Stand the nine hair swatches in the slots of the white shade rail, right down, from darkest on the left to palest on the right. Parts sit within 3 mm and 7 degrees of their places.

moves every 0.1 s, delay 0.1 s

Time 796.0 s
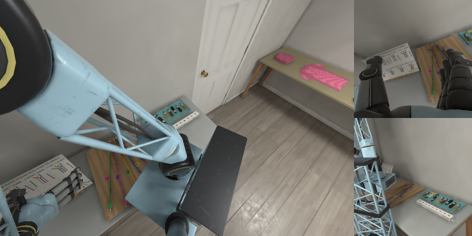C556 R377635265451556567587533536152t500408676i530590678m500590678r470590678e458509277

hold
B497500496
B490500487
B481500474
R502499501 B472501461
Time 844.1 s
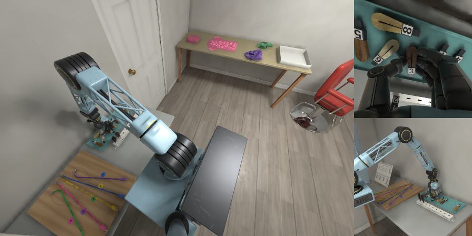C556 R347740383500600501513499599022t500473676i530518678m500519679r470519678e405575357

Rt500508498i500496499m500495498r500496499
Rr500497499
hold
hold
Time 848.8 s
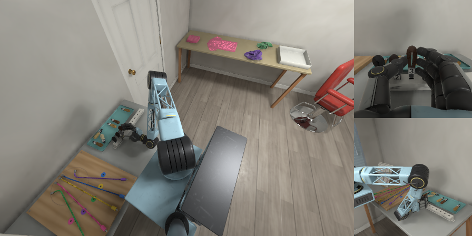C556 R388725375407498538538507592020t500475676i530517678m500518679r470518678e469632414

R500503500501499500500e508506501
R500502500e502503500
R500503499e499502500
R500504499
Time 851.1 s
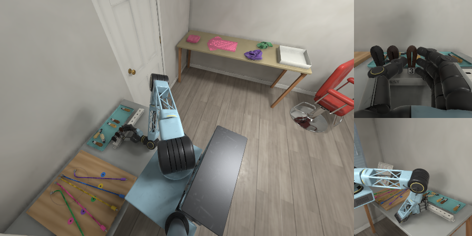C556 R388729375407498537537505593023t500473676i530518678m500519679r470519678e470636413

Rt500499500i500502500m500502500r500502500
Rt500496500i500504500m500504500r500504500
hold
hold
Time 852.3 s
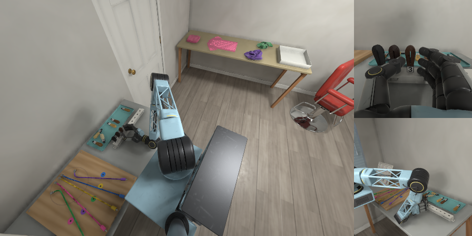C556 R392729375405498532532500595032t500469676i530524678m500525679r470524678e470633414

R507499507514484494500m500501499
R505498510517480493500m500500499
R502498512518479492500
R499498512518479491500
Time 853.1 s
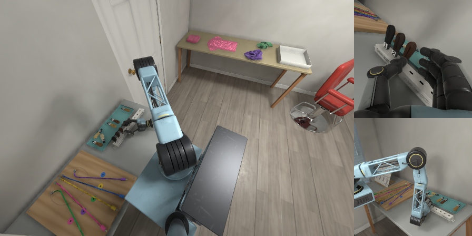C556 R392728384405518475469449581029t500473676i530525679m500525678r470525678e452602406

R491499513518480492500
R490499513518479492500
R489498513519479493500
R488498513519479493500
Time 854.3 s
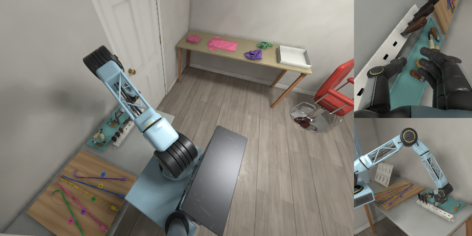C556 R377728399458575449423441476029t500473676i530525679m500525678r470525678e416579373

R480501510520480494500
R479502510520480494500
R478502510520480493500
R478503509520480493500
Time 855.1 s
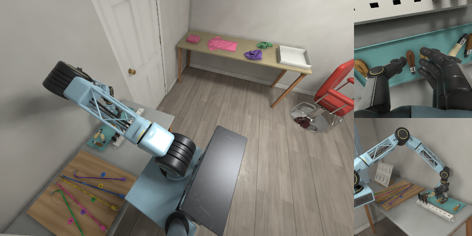C556 R360731409494599486449485415029t500473676i530525679m500525678r470525678e394580343

R489508503512490496500
R493507502509493497500
R496508501
R498507501502499500500
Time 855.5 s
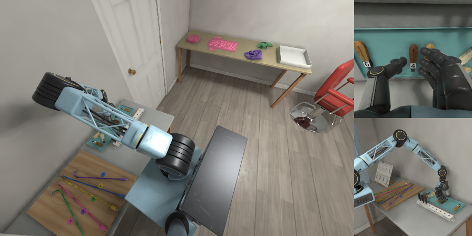C556 R356734411499600499459498409029t500473676i530525679m500525678r470525678e390584336

hold
hold
hold
hold
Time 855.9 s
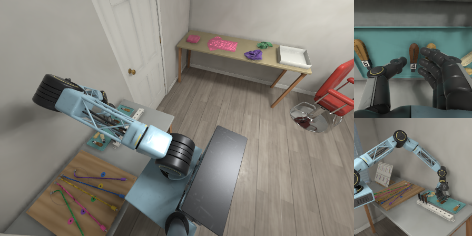C556 R356735410499600499459499409029t500473676i530525679m500525678r470525678e389585335

hold
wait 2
R501504500500499499500
R501507499
R500511499
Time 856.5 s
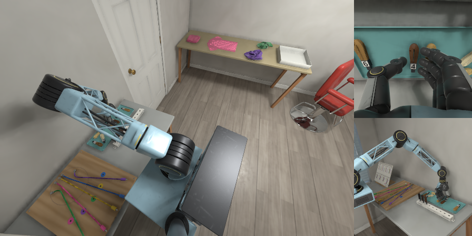C556 R356736410500600499460499408029t500473676i530525679m500525678r470525678e389586335

R500512500
R501509500
hold
R500500498
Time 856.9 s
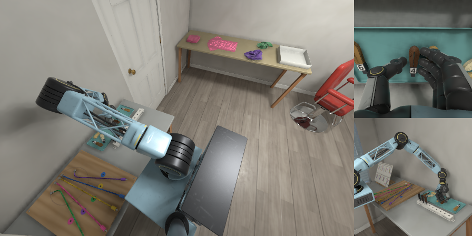C556 R356740410500600499460499408029t500473676i530525679m500525678r470525678e388588336

R499500497t500501500i500499500m500499500r500499500
R499501498e501498501
R500502500
R500504501m500499500
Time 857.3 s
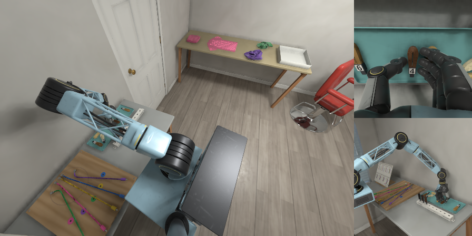C556 R356740410500600499460499408028t500473676i530524678m500524678r470524678e388588336

R500505500
hold
R500504499500499500500t500503500i500496499m500497500r500497500
Rt500505500i500494499m500496500r500495500
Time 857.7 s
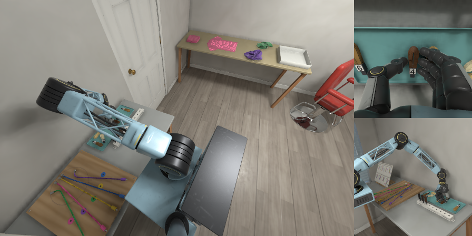C556 R356740410500600500460500408026t500474676i530524678m500523678r470523678e388589336

Ri500494500m500496500
Ri500495500m500496500r500495500
Rt500500499i500501500m500501500r500495500
Rt500503499i500499499m500499499r500499499
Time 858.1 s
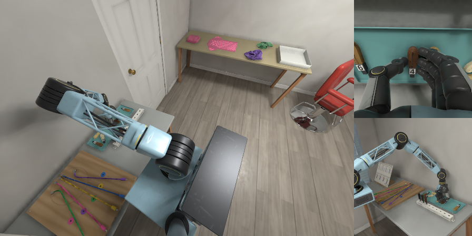C556 R356740410500600501461500408022t500476676i530519678m500521678r470520678e388589336

Rt500506498i500498499m500498499r500498499
Rt500508498i500497499
hold
hold
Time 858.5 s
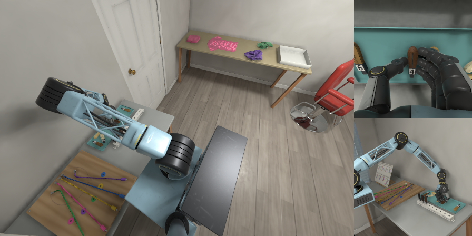C556 R356740410500600501461500408021t500476676i530519678m500520678r470520678e388589336

R500499499498501500500
R502494499497502501500
R504491499495506502500m500497499
R507489499491510504500
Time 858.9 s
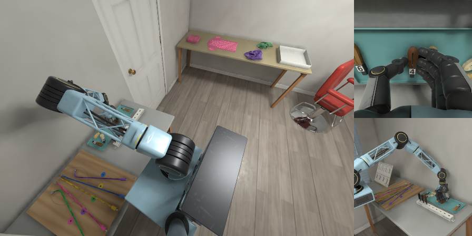C556 R357738410499600497457496410021t500477676i530519678m500521678r470520678e390587338

R510490497486515506500
R512490496482518507500
R514490494481520508500
R514491494480520508500e530491542
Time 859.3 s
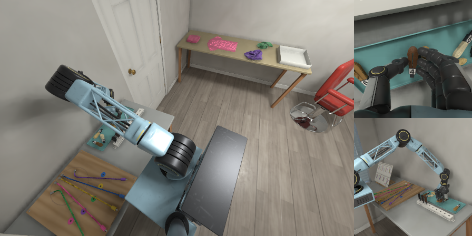C556 R362734407484595474435470430021t500477676i530519678m500520678r470520678e398582351

R514492494480521509500
R515492494480521509500
R516493493480520508500
R515494493480520509500
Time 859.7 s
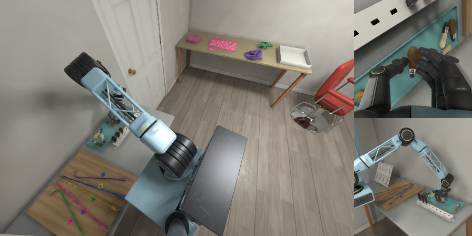C556 R368730404463582457424446463021t500477676i530519678m500520678r470520678e410580367

R514495493480520509500
R515494493480520509500
R515494492480520509500
R515495492480520508500
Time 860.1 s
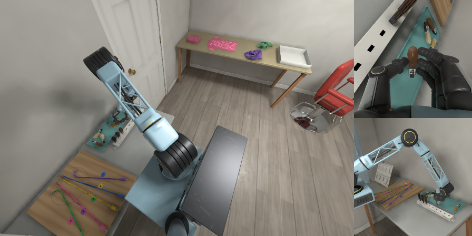C556 R372728401442565451426433498021t500477676i530519678m500520678r470520678e422581380

R514495492480520508500
R514495492480520509500
R514495492480520509500
R514496492480520509500
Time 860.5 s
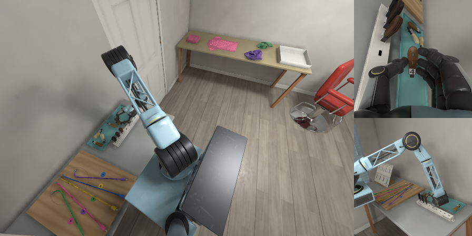C556 R378725397422544455439431539021t500477676i530519678m500520678r470520678e434586391

R513496491480520509500
R513496491481520508500
R513495491481520508500
R512495491481520508500
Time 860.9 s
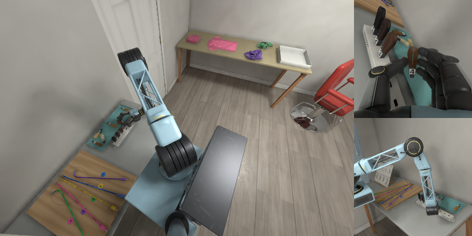C556 R383723394407523472463441572020t500477676i530519678m500520678r470520678e447592400

R512497491481520508500
R511497491481520509500
R511496490480520509500
R511496490480520508500
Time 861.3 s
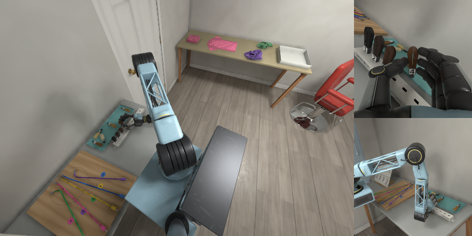C556 R387721391400507497494463593020t500477676i530519678m500520678r470520678e458601408

R510497490481519508500
R509498491482519508500
R508499492483518507500
R506501492485516506500
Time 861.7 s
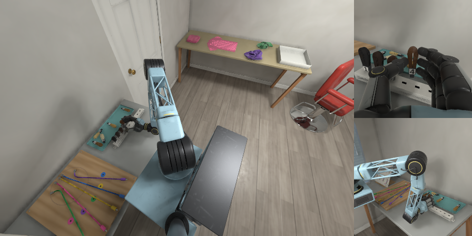C556 R391720388403500524524490597020t500477676i530519678m500520678r470520678e469612413

R504502493489512505500
R503503494492509504500
R501505496495505503500
R500506497497502502500
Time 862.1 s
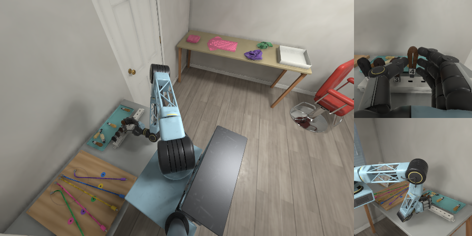C556 R392721386407498538538505592020t500477676i530519678m500520678r470520678e473622414

hold
R500501499500500500500
hold
hold
hold
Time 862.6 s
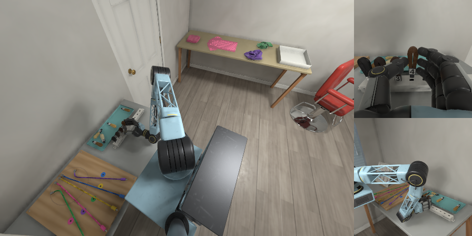C556 R393722385408498538538506592020t500477676i530519678m500520678r470520678e473623415

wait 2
R500501500
R500503500
R499505499
R499506499
R499505500
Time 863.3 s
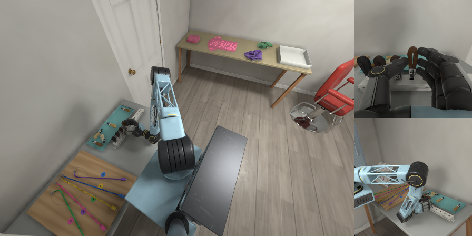C556 R392723385408498538538506592020t500477676i530519678m500520678r470520678e473625414

R500504500
hold
R500502499
R500503499
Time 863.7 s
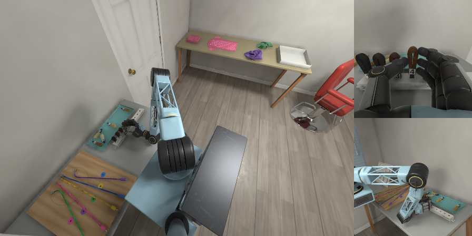C556 R392725385408498538538506592020t500477676i530519678m500520678r470520678e473626414

R500504500
R500505500
R500505500501500499500
R500505499
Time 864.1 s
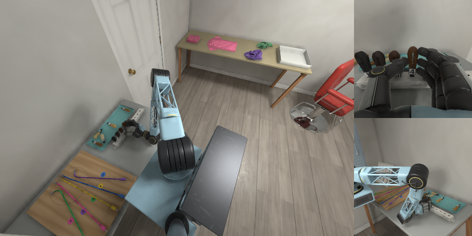C556 R392727385408498538538506592020t500477676i530519678m500520678r470520678e472628414

R500505499
R500505500501500500500t500505499r500497499
R500504500
hold
